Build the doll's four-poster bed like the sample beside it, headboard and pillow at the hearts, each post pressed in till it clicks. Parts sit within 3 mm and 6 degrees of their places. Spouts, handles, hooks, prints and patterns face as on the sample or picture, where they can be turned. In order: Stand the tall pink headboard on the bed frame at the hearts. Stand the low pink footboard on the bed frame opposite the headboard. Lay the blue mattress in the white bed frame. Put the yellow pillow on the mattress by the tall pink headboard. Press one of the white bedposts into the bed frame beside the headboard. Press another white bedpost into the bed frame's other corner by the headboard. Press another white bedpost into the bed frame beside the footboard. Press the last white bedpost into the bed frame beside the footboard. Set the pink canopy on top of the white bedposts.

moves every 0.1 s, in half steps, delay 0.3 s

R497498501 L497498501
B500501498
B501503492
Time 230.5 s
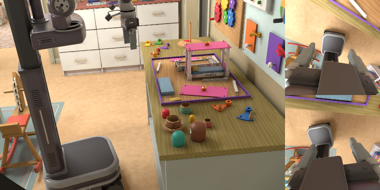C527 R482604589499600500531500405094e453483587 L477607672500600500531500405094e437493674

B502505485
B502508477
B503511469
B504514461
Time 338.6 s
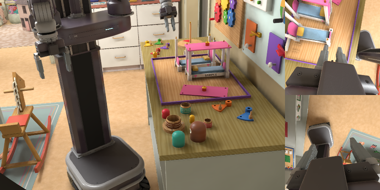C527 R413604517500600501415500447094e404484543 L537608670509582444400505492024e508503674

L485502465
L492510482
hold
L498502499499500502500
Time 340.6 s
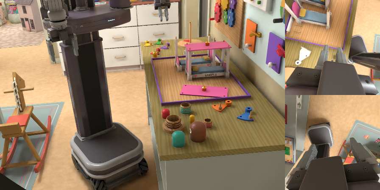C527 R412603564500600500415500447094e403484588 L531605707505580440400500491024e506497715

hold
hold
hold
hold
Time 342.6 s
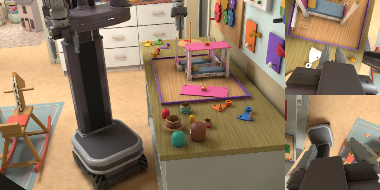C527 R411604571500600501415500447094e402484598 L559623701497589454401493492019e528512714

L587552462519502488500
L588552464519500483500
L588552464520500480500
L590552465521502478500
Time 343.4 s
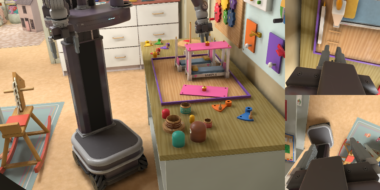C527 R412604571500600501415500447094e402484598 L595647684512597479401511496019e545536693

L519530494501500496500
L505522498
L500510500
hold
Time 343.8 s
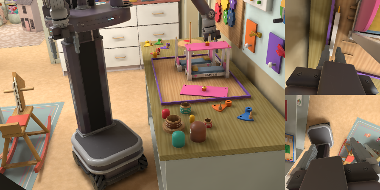C527 R412604571500600501415500447094e402484598 L604656680516597483401516496019e547549689

L497498501
hold
hold
L500504500
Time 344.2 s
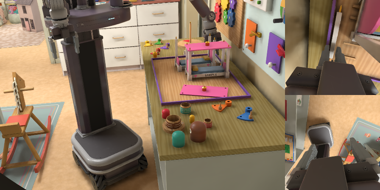C527 R411604571500600501415500447094e402484598 L605658680517597483401517496019e547550689

L500510500
L498514499
L497510501
L491506501
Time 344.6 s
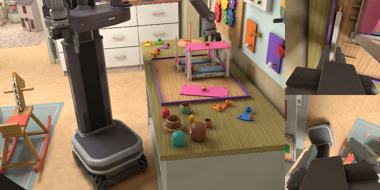C527 R411604571500600501415500447094e402484598 L605659680517597483401517496019e547551689

L487500500
L484500498
L484498498
L489498500499500504500
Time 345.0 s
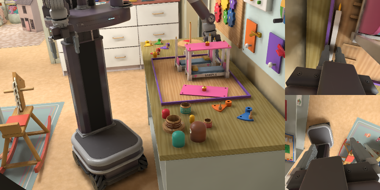C527 R411604571500600501415500447094e402484598 L604661680517597483402517496019e547553689

L496500500498500510500
L500504500498500516500
L502504501499500521500
L502504501499500519500
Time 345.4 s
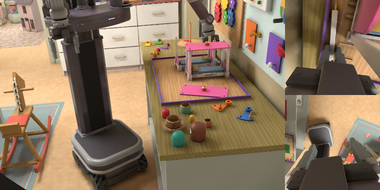C527 R411604571500600501415500447094e402484598 L602661680514598483401513496019e547553689

L499502502500500513500
L497500501500500506500
hold
hold
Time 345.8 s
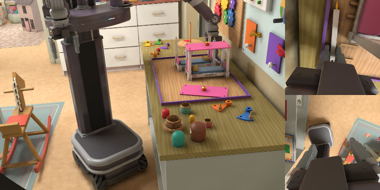C527 R412604571500600501415500447094e402484598 L603663680501598483400500496019e548562689

hold
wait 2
L496496500
hold
hold
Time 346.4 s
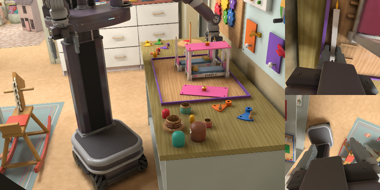C527 R412604571500600501415500447094e402484598 L603663680500598483400499496019e548563689

hold
L497496501500488500500
L496496500500480500481
L496496500501484498500
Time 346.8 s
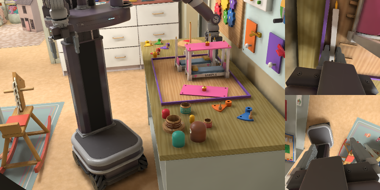C527 R411604571500600501415500447094e402484598 L602663680500598483400499496019e548562689

hold
hold
L498496499
L498488499
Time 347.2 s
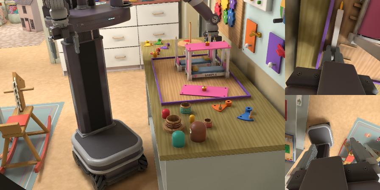C527 R411604571500600501415500447094e402484598 L602662680502599483401500486011e548560689

L497478501
L492464505499496502500
L488456509500490504500
L491466507
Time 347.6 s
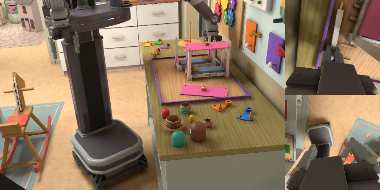C527 R412604571500600501415500447094e402484598 L602660680503599483401500486011e548558689

hold
hold
hold
L490478511500482504500
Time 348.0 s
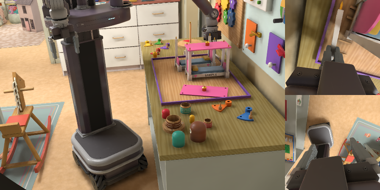C527 R411604571500600501415500447094e402484598 L600655681501599484402498481011e548551690

L477458521504464508500
L464450527505452510500
L454456528506448513500
L443470522506444513500
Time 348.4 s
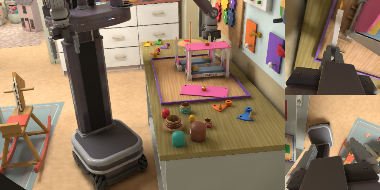C527 R412604571500600501415500447094e402484598 L600652683501599484404497473011e548549690

L433488514507442509500
L430504506509442505500
L429512502508442503500
L432518499505444498500
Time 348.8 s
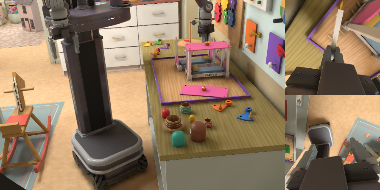C527 R411604571500600501415500447094e402484598 L588645688499599489425492434011e545533692

L435520497505444493500
L438522494503444491500
L440522491504444489500
L445520488502450488500
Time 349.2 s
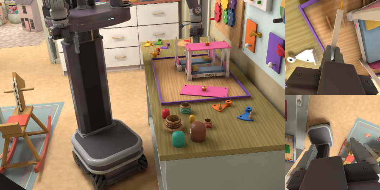C527 R412604571500600501415500447094e402484598 L576648688503600494455496411011e543529691

L449518488500458487500
L451516482500470489500
L448518479500482494500
L454524479
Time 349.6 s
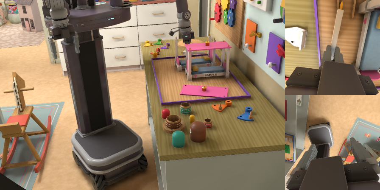C527 R412604571500600501415500447094e402484598 L563654686514599499496500400011e535530687

L464530482
L478530490
L492522497500500500513
L498510499
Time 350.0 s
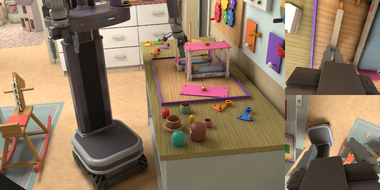C527 R411604571500600501415500447094e402484598 L554659682517598501504500400011e525535683

L498502499
hold
hold
hold
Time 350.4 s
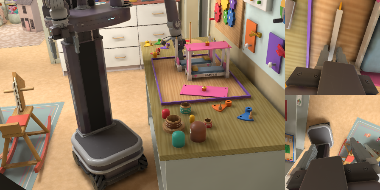C527 R411604571500600501415500447094e402484598 L553662682517599501504500400024e524538683

hold
Le506498502
Re500498500 Le515496501
Re499500502 Le523494500
Re499502504 Le530494500
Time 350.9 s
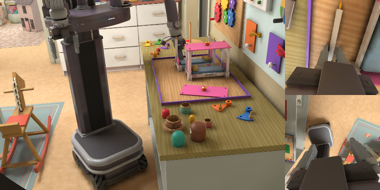C527 R411604571500600501415500447094e402484598 L553662682517599501504500400024e525538683

Re499500504 Le536492500
Re499500504 Le540494500
Re499500504 Le540494500
Re499500504 Le540496500
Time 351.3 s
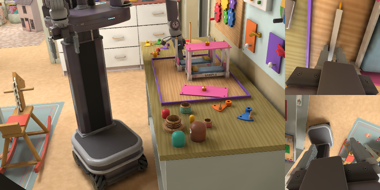C527 R411604571500600501415500447094e402484599 L553662682517599501504500400024e531537682

L499498502499500504500
L499498502498500510500
Re499500502 L500498500499500521500e520498503
L503498499499500532500
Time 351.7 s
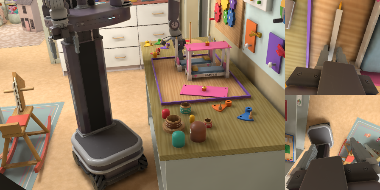C527 R411604571500600501415500447094e402484599 L553662682517599501504500400024e537536682

L504496501498500540500
L504494501497500544500
L504492501496500545500
Re499500502 L502494501497500544500e535536504
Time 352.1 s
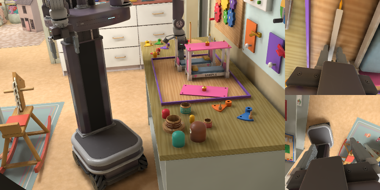C527 R411604571500600501415500447094e402484599 L553662681503600500504500400024e541536683

L502496501499500538500
L499498502499500527500
L499496502499500515500
L496496500500500506500
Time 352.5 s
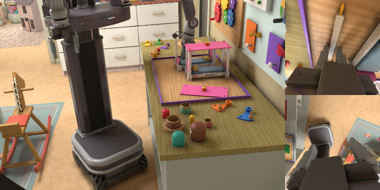C527 R411604571500600501415500447094e402484600 L555661682467594499504500400024e548543684

hold
L498498499
hold
hold
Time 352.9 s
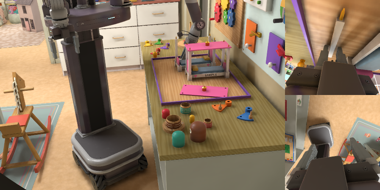C527 R411604571500600501415500447094e402484600 L555661682458591498504500400024e549546684

L497500501
L497500503500500500475
L497500503
hold
hold
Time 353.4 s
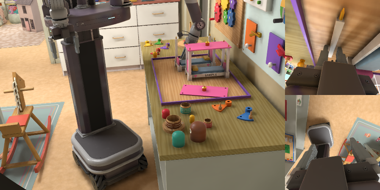C527 R412604571500600501415500447094e402484600 L555661682458591499504500400013e549547684

L497498501
L497490501
L496478500
L489460500
L478444501
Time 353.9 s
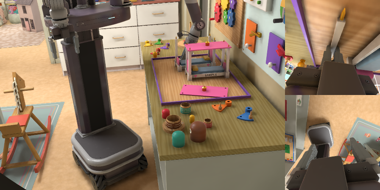C527 R412604571500600501415500447094e402484600 L555661682458591499504500400011e549547684

L466426500
L452414502
L446412502500500500500
L449416500501500498500
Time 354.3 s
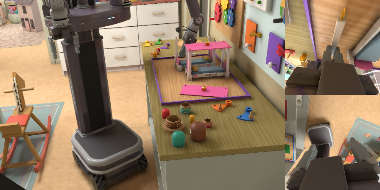C527 R412604571500600501415500447094e402484600 L551650682458591498504500400011e547534684

L458430499502500490500
L465442496501500481500
L472448490502500467500
L474448484502498454500
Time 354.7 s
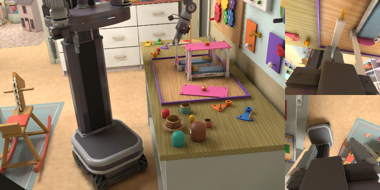C527 R411604571500600501415500447094e402484600 L541633682462593499504500400011e540514684

L475450474503498450500
L478454466503498450500
Re499500502 L483460453503498446500e455456447
L488464445505498444500e452476427
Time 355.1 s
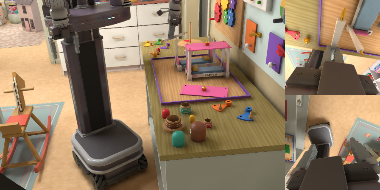C527 R411604571500600501415500447094e402484600 L536623679492600500505500400011e527497681

Re501498496 L494474434504498444500e442502408
Re503498492 L496486428504498444500e442530391
L506502426504498442500
L518522428504498442500
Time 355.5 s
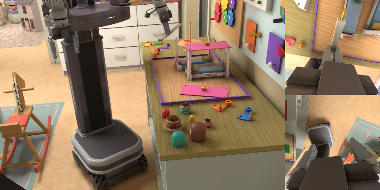C527 R411604571500600501415500447094e402485600 L533616667532595503507501400011e515492666

L532542437504500442500
L538556448504500442500
L537560456505500446500
L533558463504500455500
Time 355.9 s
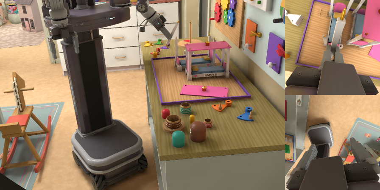C527 R411604571500600501415500447094e402484599 L535618654564577506509501400011e508503644

L526556471502500467500
L521554478501502479500
L514546486500502489500
L507534494
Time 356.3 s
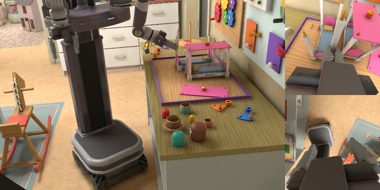C527 R411604571500600501415500447094e402484599 L543632644588546508509500400011e500538623

L500518500
hold
hold
hold
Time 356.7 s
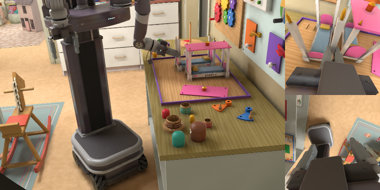C527 R411604571500600501415500447094e402484599 L545639642591542508508500400011e500548622

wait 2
L502500501
hold
L501500503
hold
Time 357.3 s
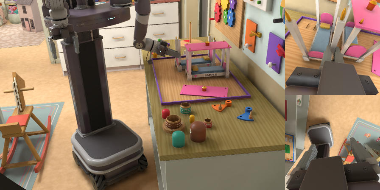C527 R411604571500600501415500447094e402484599 L545639642590542508508500400011e500548623

hold
hold
L499502502
L499506502
L499508502
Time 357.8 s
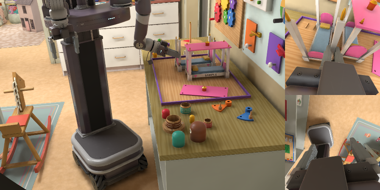C527 R411604571500600501415500447094e402484599 L545639643590542508508500400011e500548623

L499508502
L499508502
L499508502
L499508502
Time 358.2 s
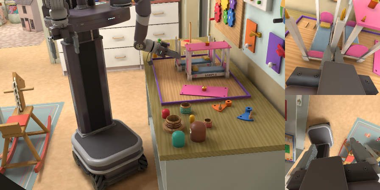C527 R411604571500600501415500447094e402484599 L545641643590542508508500400011e500550623

L500508500
L500508500
L499508502
hold
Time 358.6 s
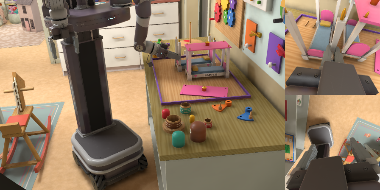C527 R411604571500600501415500447094e402484599 L545643643590542508508500400011e500552623

hold
hold
L499504502
L502508501
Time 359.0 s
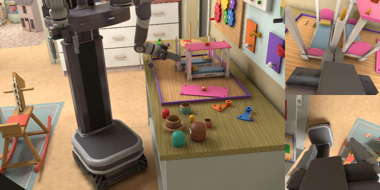C527 R411604571500600501415500447094e402484599 L545644643591542508508500400011e500553623

L502510501
L502512501
hold
hold
L504512501
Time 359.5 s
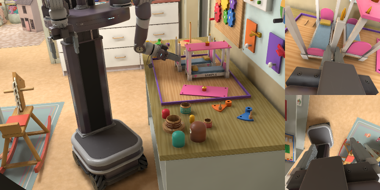C527 R411604571500600501415500447094e402484599 L545644643591541508509500400011e500554623

L504510501
L502504501499500502500
L500500500500500500513
hold
L499498502
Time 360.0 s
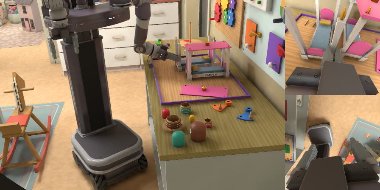C527 R411604571500600501415500447094e402484599 L545644643591541508509500400011e500554623

hold
L495496502
L489494500
L477488498
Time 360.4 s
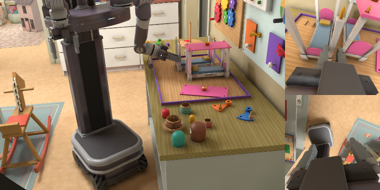C527 R411604571500600501415500447094e402484599 L545645642591541508509500400024e500554623

L462482494496500499500
L454480487490498498500
L458482474481496499500
L471486462468494499512
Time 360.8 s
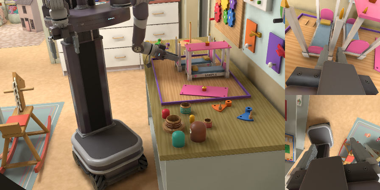C527 R411604571500600501415500447094e402484599 L541642642591541507508499400024e494552620

L488492451456494497500
L501496445446494497500
L507496445441494498500
L507496445442496500500
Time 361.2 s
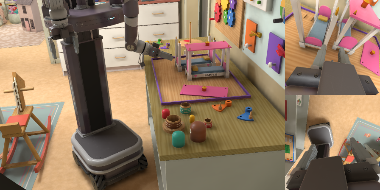C527 R411604571500600501415500447094e402484599 L534640634591541502512477403036e484549618

L507496445442496502500
L510494444441498504500
L511494440442500508500
L510496438443500511500
